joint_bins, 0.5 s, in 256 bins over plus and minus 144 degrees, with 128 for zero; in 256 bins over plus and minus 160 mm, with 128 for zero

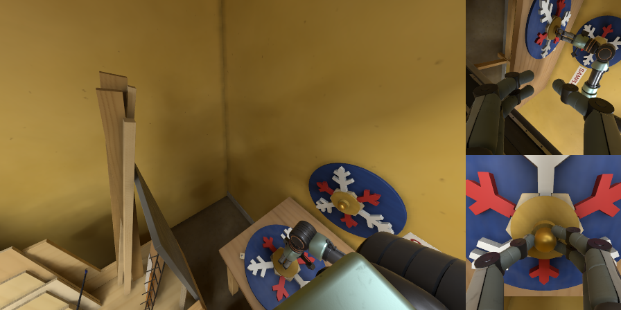R joints -35 36 116 29 -77 -88, 239 -359 907, 0 0 -100, -23 97 0, 21, tips 0 -19 145, 12 19 147, -12 20 146. L joints -49 -1 141 -123 94 -69, 154 36 1089, -4 -85 -53, 34 -51 79, 25, tips 0 21 145, 12 -20 147, -12 -20 147. Torso joints 917. Base. Head -26 39. Camera 127 -38 1690, 70 -34 -63, -44 -90 0

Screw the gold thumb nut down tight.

128 128 128 128 128 182 12 128 128 128 128 126 128 128 127 128 128 128 128 128 128 128 50 128 128 128 128 128 128 128 128 128 128 128 128 128 128 128
